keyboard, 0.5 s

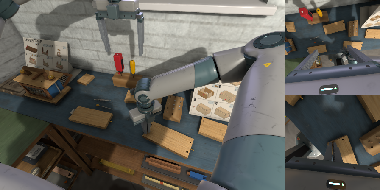R -5 597 362, 0 100 1, 89 0 46, 6. L -83 259 514, 0 100 0, 96 0 -29, 128. Base. Camera 636, -3 70 71, 100 4 0

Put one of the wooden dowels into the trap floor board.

R> f7 x6
